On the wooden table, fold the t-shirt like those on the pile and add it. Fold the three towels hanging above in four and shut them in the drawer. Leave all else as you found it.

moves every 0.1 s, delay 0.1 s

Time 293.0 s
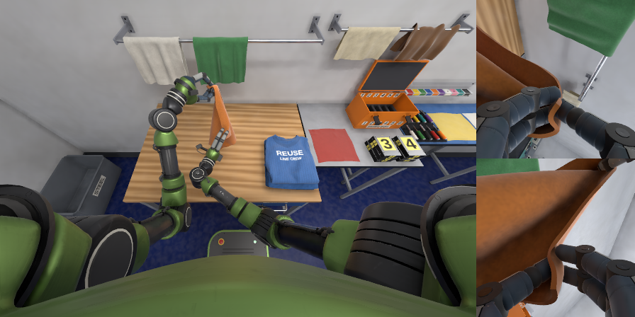C560 R482641367546446570500421439000t500494641i512508644m488508643e526648267 L472597388561535571500410544000t500503641i512496643m488493644e442650275 E500560

hold
hold
hold
hold
hold
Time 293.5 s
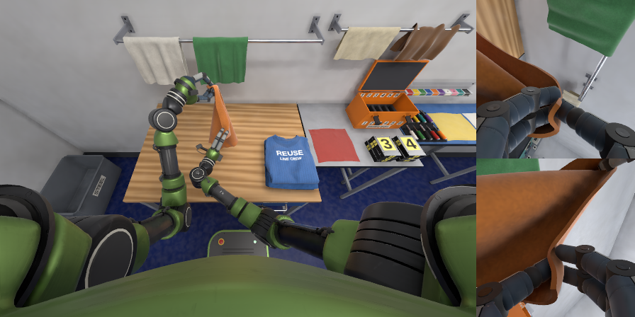C560 R482641368546446570500421439000t500494641i512508644m488508643e526648267 L472597388561535571500410544000t500503641i512496643m488493644e442650275 E500560

hold
hold
hold
hold
hold
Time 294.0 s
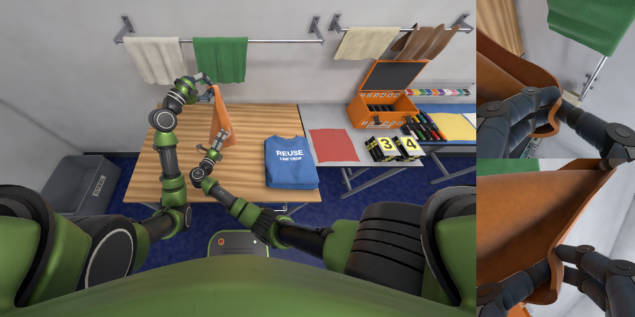C560 R482641368546446570500421439000t500494641i512508644m488508643e526648267 L472597388561535571500410544000t500503641i512496643m488493644e442650275 E500560

hold
hold
hold
hold
hold
